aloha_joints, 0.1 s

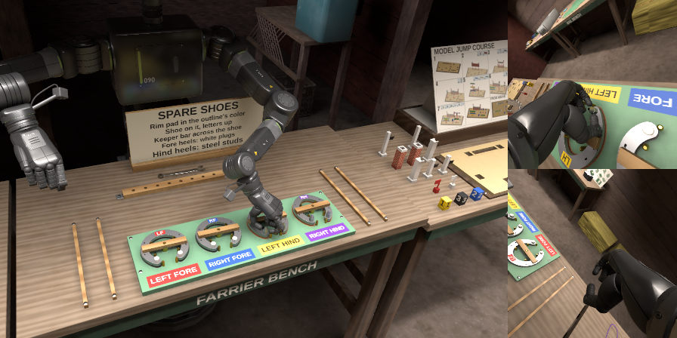R joints 90 66 -72 92 87 -71 6, 524 -357 301, 0 1 -100, 94 35 0, 10, tips 17 29 106, 17 65 108, 7 43 74, -10 40 66, -22 39 59. L joints 65 23 -81 76 31 -88 99, 578 166 34, 1 0 -100, -73 -69 0, 9, tips 18 -30 106, 18 -65 108, 6 -43 74, -10 -41 66, -21 -39 59. Torso joints 379. Base. Camera 1366 -294 920, -72 37 -59, 41 91 7
[1.130, 0.404, -1.407, 1.329, 0.533, -1.534, 1.725, 0.09, 0.018, -0.030, 0.106, 0.018, -0.065, 0.108, 0.006, -0.043, 0.074, -0.010, -0.041, 0.066, -0.021, -0.039, 0.059, 1.565, 1.152, -1.257, 1.602, 1.519, -1.232, 0.101, 0.10, 0.017, 0.029, 0.106, 0.017, 0.065, 0.108, 0.007, 0.043, 0.074, -0.010, 0.040, 0.066, -0.022, 0.039, 0.059, 0.379, 0.000, 0.000, 0.000]

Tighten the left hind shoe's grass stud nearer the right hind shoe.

[1.153, 0.408, -1.426, 1.340, 0.556, -1.540, 1.734, 0.09, 0.018, -0.030, 0.106, 0.017, -0.064, 0.108, 0.006, -0.043, 0.074, -0.010, -0.041, 0.065, -0.021, -0.039, 0.059, 1.566, 1.152, -1.257, 1.602, 1.519, -1.233, 0.101, 0.10, 0.017, 0.029, 0.106, 0.017, 0.065, 0.108, 0.007, 0.043, 0.074, -0.010, 0.041, 0.066, -0.021, 0.039, 0.059, 0.379, 0.000, 0.000, 0.000]
